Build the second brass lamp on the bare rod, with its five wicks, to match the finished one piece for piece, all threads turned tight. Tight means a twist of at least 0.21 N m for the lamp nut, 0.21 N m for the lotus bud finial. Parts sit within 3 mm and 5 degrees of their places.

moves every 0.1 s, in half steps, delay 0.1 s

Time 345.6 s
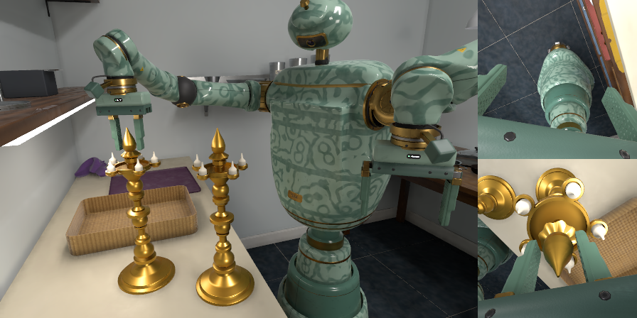C517 R435542418500600500400500505041e456514482 L570562363500600501407500536110e636480366

R501498502500500500460
hold
hold
hold
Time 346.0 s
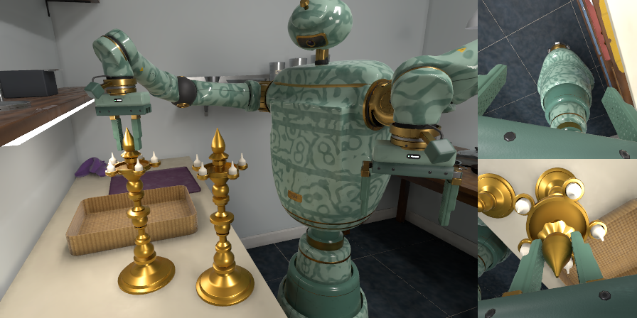C517 R435542418500600500400500505031e456514482 L570562363500600501407500536110e636480366

R500498500500506500500
R500498500500542500500
R500498500500586500500
R500498500500608500500
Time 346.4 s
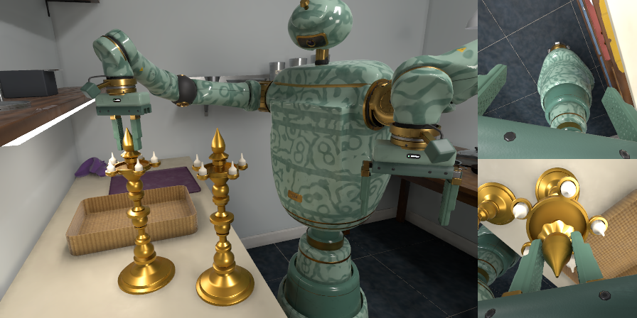C517 R435542418500600500406500535031e456511483 L570562363500600500407500536110e636480366

R501500502500614500500
R501500502500614500500
R501500502500614500500
R500500500502612499500
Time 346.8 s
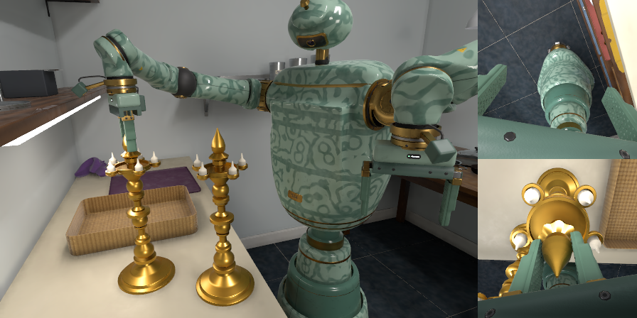C517 R435542418500600500474500596031e456505485 L570562363500600501407500536110e636480366

R501500502502612499500e508466503 Le500502500
R501500502502612499500
R501500502502614499500
R501500502502614499500
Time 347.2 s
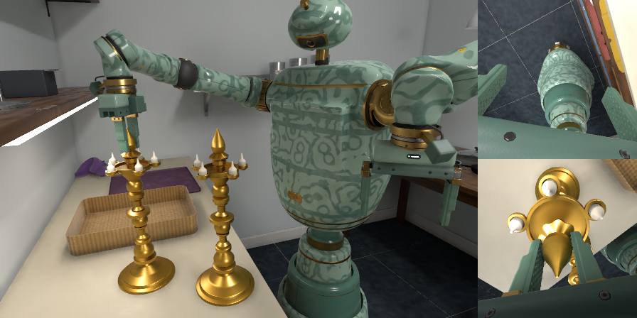C517 R435542418500600499554500584031e457499486 L570562363500600501407500536110e637480366

R501500502502614499500
R501500502502612499500
R501500502502612499500
R501500502502614499500e504494500
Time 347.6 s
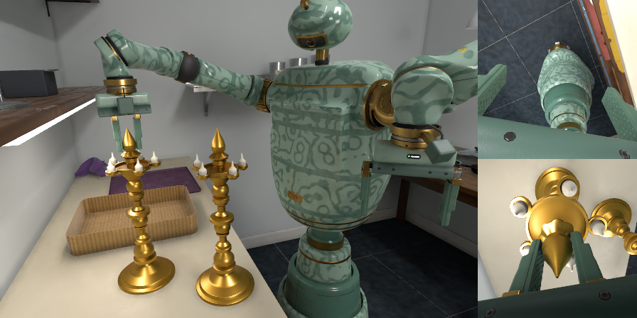C517 R435542418500600499596500527031e459494486 L570562363500600501407500536110e637480366

R501500502502614499500
R501500502500614500500e501496497
R501500502500608500500e497504499
R501500502500570500500
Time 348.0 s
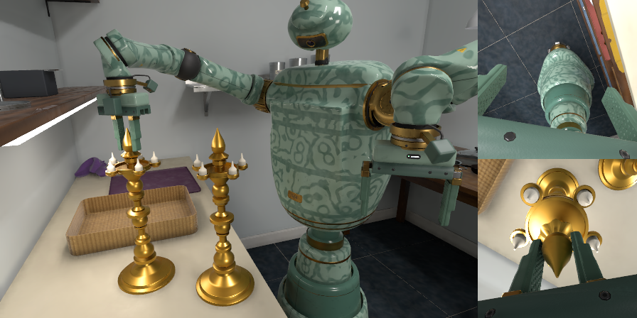C517 R434542418500600500585500447031e460494486 L570562363500600501407500536110e637480366

R503500501500528500500
hold
hold
R503500501500522500500
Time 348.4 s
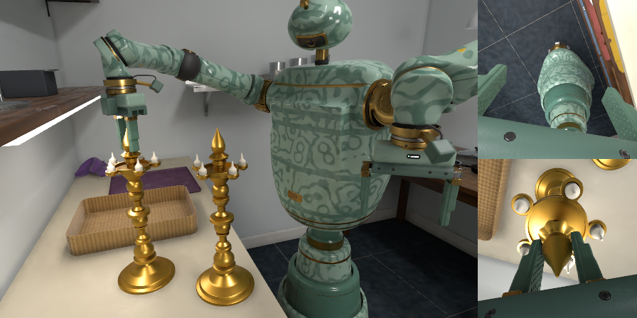C517 R434542418500600500576500435031e460494486 L570562363500600501407500536110e637480366

R503500501500546500500e498504501
R503500501500556500500
R503500501500558500500e500500500
R503500501500558500500e497504499
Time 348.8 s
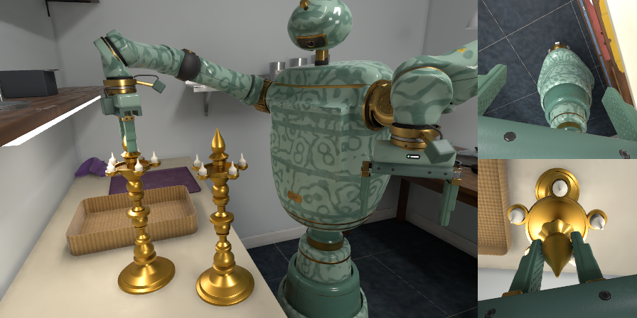C517 R434542418500600500544500410031e460494486 L570562363500600501407500536110e637480367

R503500501500558500500
R503500501500558500500e499502503
R503500501500556500500
R503500501500544500500
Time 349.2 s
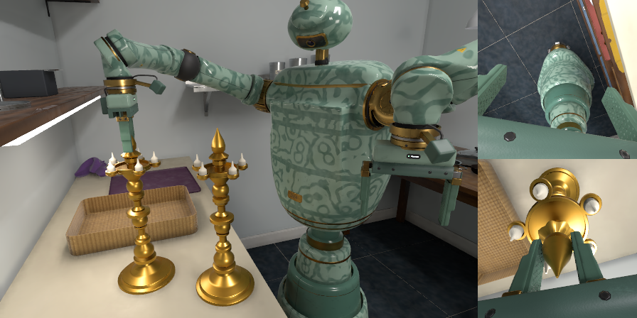C517 R435542418500600500509500400031e460494486 L570562363500600501407500536110e637480366

R501500502500530500500
R500500500500522500500
R500500500500520500500
R501500502500520500500e496508500
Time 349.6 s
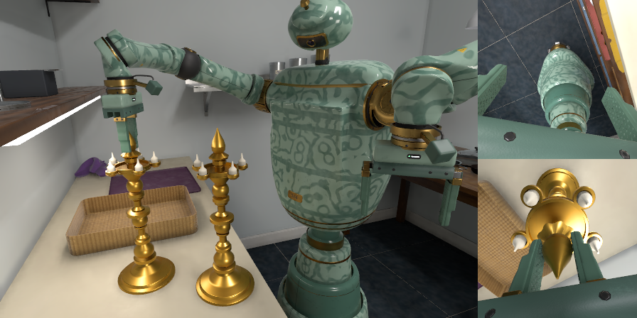C517 R435542418500600500491500400031e460493485 L570562363500600501407500536110e637480366

R501500502500522500500
R501500502500522500500
R501498502500498500500
hold
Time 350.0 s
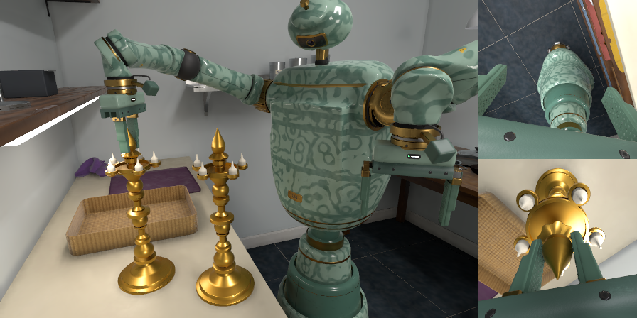C517 R435542418500600500481500402031e460494486 L570562363500600501407500536110e637480366

hold
hold
hold
R501498502500514500500
R501498502500530500500
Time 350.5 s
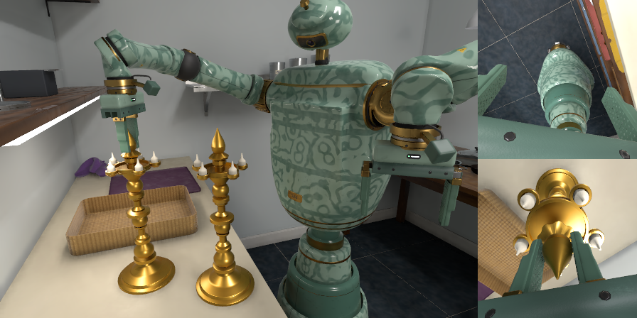C517 R435542418500600500478500403031e460494486 L570562363500600501407500536110e637480366

R501498502500526500500
hold
hold
R501498502500502500529
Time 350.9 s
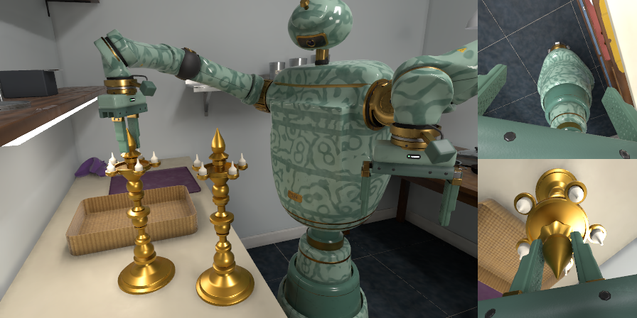C517 R435542418500600500471500404031e460493486 L570562363500600501407500536110e637480366

hold
hold
hold
R502496499
R502474499e503498497
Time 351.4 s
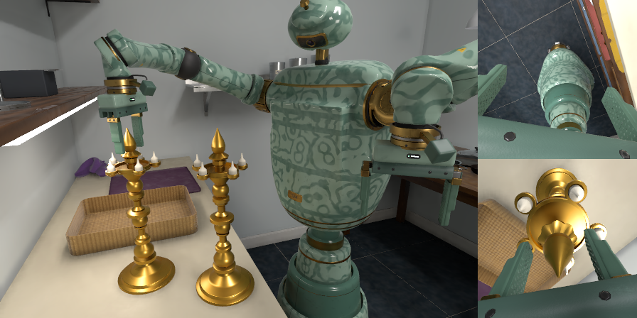C517 R435542418500600500470500405060e460493486 L570562363500600501407500536110e637480366

R503450501e508490493
R508432503e512482493
R518426508e513474499
R542440516e506468521
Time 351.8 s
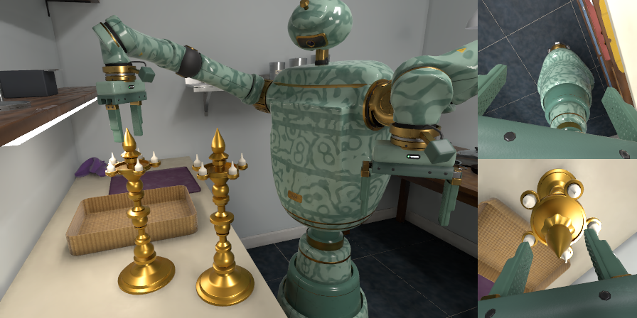C517 R436531418500600500470500405060e462489485 L570562363500600501407500536110e637480366

R567460524e500464540
R582480529
R584490530
R586498529
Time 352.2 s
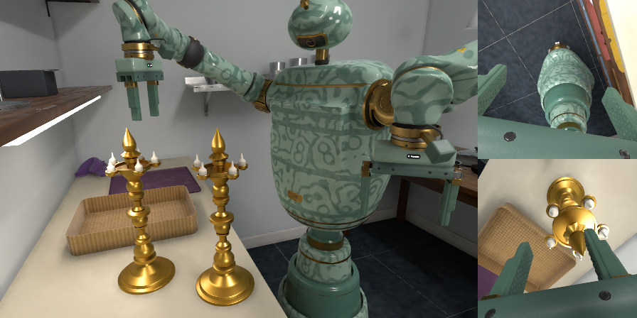C517 R452524424499600500470499405060e462482494 L570562363500600501407500536110e637480366

R583500528
R569502525
R553502521
R530502512
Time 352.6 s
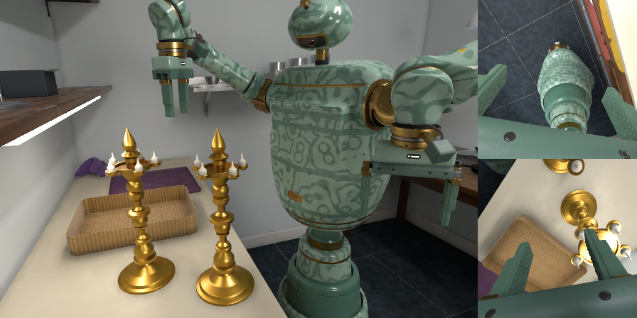C517 R465524428499600500470500405060e463478500 L570562363500600501407500536110e637480366

hold
hold
hold
hold
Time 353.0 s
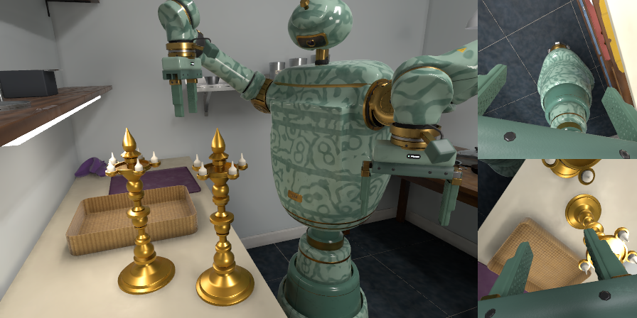C517 R468524429500600500470500405060e463477501 L570562363500600501407500536110e637480366

hold
R502500499
hold
hold
hold
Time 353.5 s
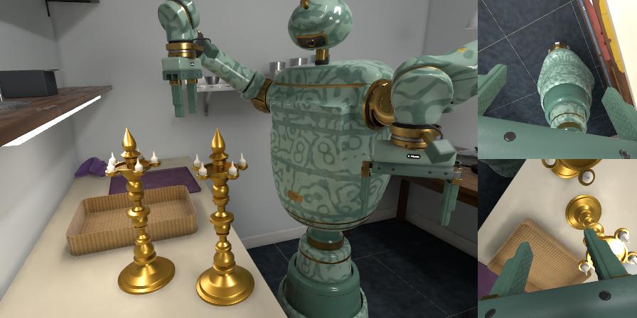C517 R468524429500600500470500405060e463477501 L570562363500600501407500536110e637480366

hold
hold
hold
hold
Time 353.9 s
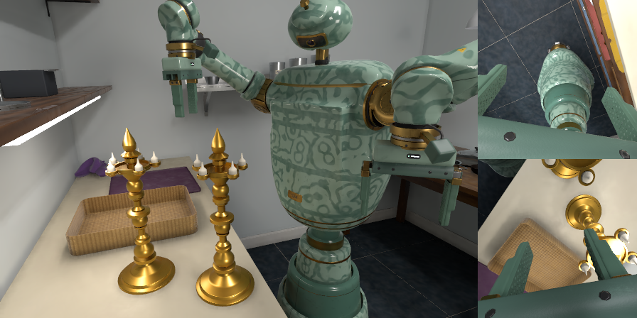C517 R468524429500600500470500405060e463477501 L570562363500600501407500536110e637480366

hold
hold
hold
hold
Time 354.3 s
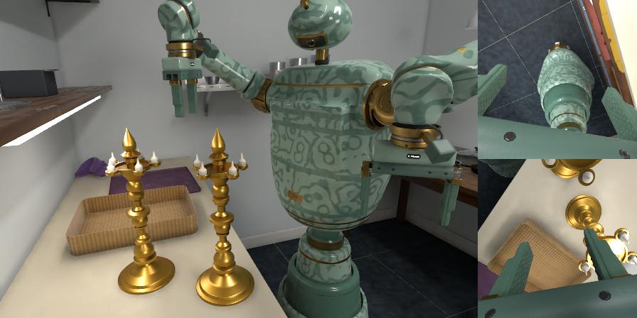C517 R468524429500600500470500405060e463477501 L570562363500600501407500536110e637480366

done
